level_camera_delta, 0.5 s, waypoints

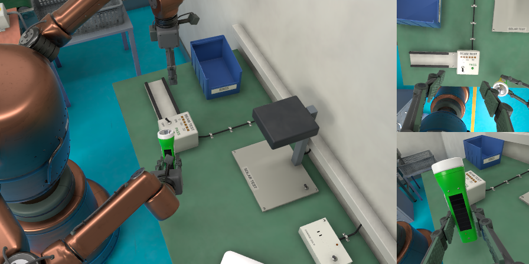R -123 1073 710, 0 54 84, 100 -7 5, 35. L -108 862 917, 0 100 0, 12 0 -99, 80. Camera 1950, -2 79 61, 100 3 0

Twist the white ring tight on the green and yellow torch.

R520538470434486493465 L505497529501491500500
